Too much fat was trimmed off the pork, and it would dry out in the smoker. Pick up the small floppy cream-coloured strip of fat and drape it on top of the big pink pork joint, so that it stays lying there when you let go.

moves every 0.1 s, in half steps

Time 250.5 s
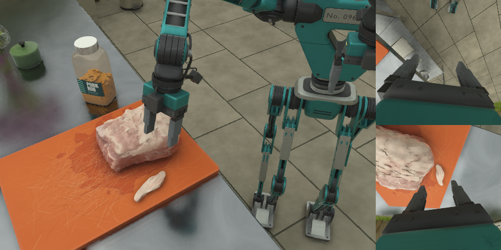C543 R473656394481596479578502438062e496586479 L586630405500600500596500473094e657594406

R465576442488518507500
R471572457488516507500
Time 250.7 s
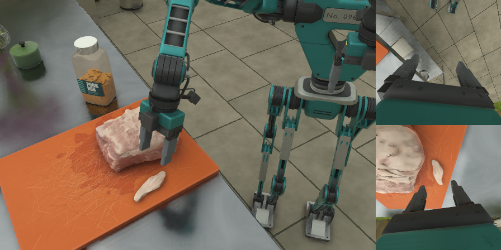C543 R470664388477594477574501433062e497591472 L586630405500600500596500473094e657594406

R475564473490512506500
R481550486493508504500
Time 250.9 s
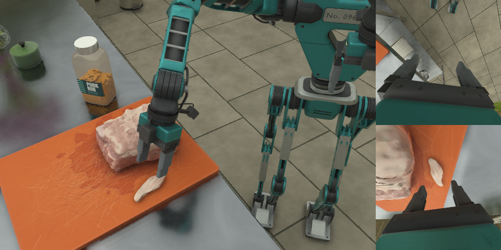C543 R468671386474593474571500430062e497594468 L586630405500600500596500473094e657594406

R488534495497504502500
R495518498498502501500
